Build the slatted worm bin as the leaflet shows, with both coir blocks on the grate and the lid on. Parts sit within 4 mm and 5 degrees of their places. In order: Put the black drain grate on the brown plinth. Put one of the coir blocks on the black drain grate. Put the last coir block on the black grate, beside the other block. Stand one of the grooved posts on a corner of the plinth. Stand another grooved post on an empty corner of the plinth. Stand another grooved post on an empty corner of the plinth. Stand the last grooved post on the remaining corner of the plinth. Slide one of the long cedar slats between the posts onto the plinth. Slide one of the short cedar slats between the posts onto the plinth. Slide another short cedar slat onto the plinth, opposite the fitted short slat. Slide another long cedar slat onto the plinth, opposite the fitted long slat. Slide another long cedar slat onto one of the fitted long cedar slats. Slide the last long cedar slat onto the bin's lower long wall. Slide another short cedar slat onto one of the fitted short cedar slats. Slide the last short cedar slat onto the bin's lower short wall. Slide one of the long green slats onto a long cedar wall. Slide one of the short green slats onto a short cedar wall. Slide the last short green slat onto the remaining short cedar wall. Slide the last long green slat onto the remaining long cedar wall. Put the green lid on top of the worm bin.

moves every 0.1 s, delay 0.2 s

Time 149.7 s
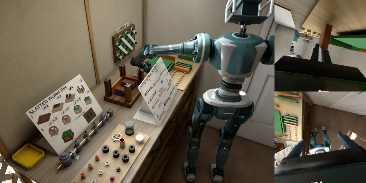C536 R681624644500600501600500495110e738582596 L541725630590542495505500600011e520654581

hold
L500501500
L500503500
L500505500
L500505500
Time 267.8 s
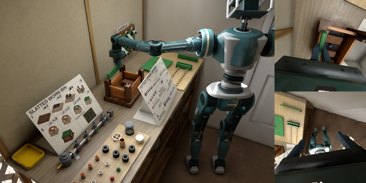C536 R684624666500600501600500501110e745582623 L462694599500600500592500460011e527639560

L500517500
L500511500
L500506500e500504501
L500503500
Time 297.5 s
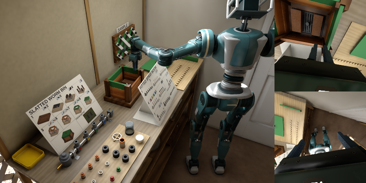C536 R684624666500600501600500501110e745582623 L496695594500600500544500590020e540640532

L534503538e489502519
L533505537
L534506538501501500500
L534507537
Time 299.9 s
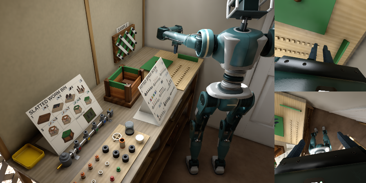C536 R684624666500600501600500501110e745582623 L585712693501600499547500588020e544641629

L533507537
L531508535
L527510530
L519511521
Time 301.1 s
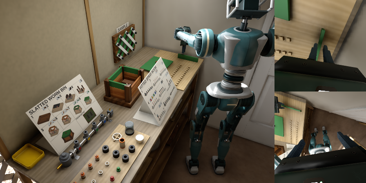C536 R684624666500600501600500501110e745581623 L607724718501600500548500588020e579651650

hold
L500500500
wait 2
L500503500
L500506500
L500511500
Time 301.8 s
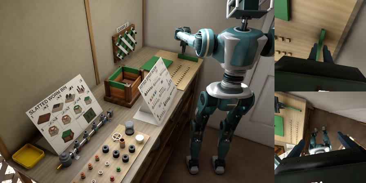C536 R684624666500600501600500501110e745581623 L606724718501600500548500588020e579651650

L500516500
L500518500
L500516501
L500513500
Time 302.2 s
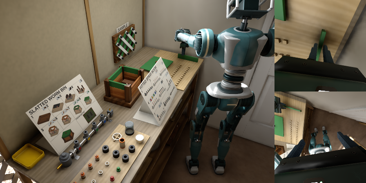C536 R684624666500600501600500501110e745581623 L607730718501600500548500588020e581654650

L501508500
hold
L500501500
L500500500500500500480
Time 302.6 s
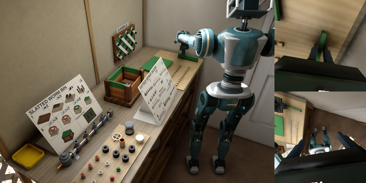C536 R684624666500600501600500501110e745581623 L607735718501600500548500588020e584657650

hold
L500500500
hold
hold
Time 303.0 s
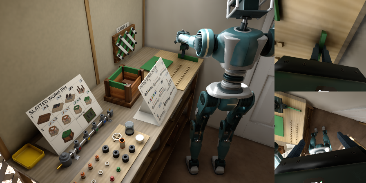C536 R684624666500600501600500501110e745581623 L607735718501600500548500588011e584657650

hold
L500494500
L498487499
L491481496500502500500
L482480492500505500500
L469482485500508500500
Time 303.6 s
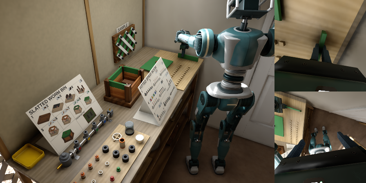C536 R684624666500600501600500501110e745581623 L606732718501600500548500588011e582656650

L460483480500510499500
L455484476499511499500
L456484475499511500500
L457484474499511500500
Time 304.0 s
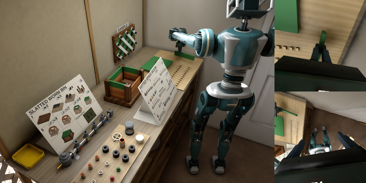C536 R684624666500600501600500501110e745581623 L594724712501600500558499582011e566650644

L457484473500512500500
L457484472500512500500
L458484471499512500500
L460484470499512500500
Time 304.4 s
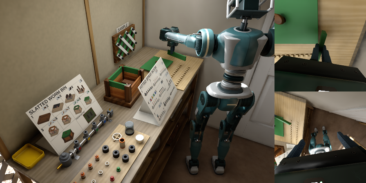C536 R684624666500600501600500501110e745581623 L575717700501600500571499570011e548645632

L462484469500512500500
L462483467500512500500
L463483466499512500500
L464483464499512500500
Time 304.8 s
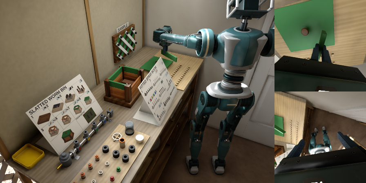C536 R684624666500600501600500501110e745581623 L557710687501600501583499556011e535642616

L465484464499512500500
L467483463500512500500
L468483462500512500500
L469483460499512500500
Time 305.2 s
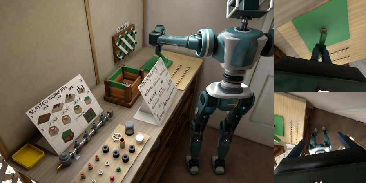C536 R684624666500600501600500501110e745581623 L541702671501600500592499539011e528639598

L470483460499512500500
L472483459500513500500e499503458
L473484457500513500500e501505458
Re499501499 L475484456499512500500e504506461
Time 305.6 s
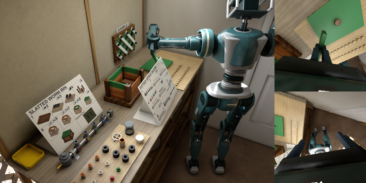C536 R684624666500600501600500501110e745581623 L528695654501600500598499522011e525638579

L476484456499512500500e506504463
L477487455499512500500e508504463
L478489454500512500500e510505464
L479490452500512500500e513506462
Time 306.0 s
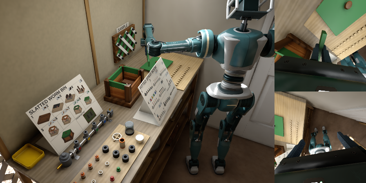C536 R684624666500600501600500501110e745582623 L517688635501600501600499502011e527641561

L481492451499512500500e514501465
L482493451499512500500e516491464
L483492450499512500500e518484464
Re500499500 L485491451500512500500e520488467
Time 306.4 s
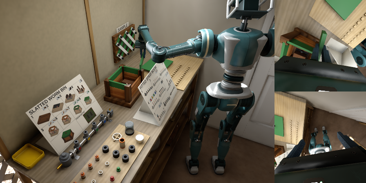C536 R684624666500600501600500501110e745581623 L508683614501600501599500484011e532642544

L486493451500512500500e520494471
L490498458500510500500e518500476
L493502468499507500500e513501484
L496506481499504500500
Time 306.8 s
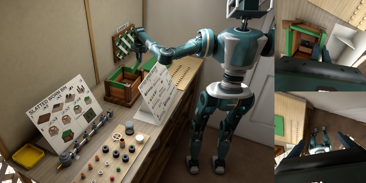C536 R684624666500600501600500501110e745581623 L501680592500600501594500466011e541638530

L498508491
L499508498500501500500
L499508500
L500509500
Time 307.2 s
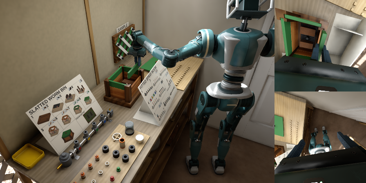C536 R684624666500600501600500501110e745582623 L499682582501600500591500460011e545638525

L500508500
L500505500
L500503500
hold
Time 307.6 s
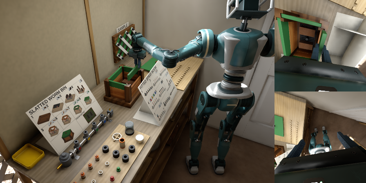C536 R684624666500600501600500501110e745582623 L499686582501600500591500459011e546639524

hold
hold
L500504500
L500507501
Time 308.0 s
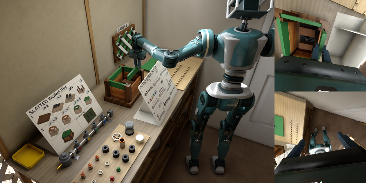C536 R684624666500600501600500501110e745582623 L499686582500600501591500459011e546639524

L500506501
L501505500
L501508500
L500510500
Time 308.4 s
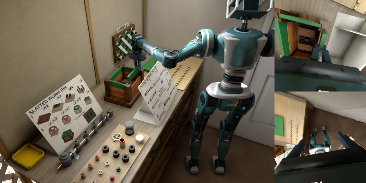C536 R684624666500600501600500501110e745582623 L499689583501600501591500459011e546640524

L499509500e500504500
L499508500e501505499
L500509500e501504499
L501513500e501503499
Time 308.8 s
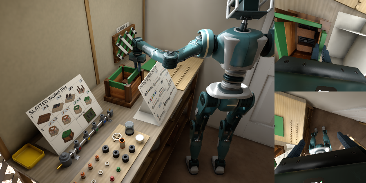C536 R684624666500600501600500501110e745582623 L499693583501600501591500459011e546641524

L501518500499500500500e501505499
L500521500
L499517500
L500511500
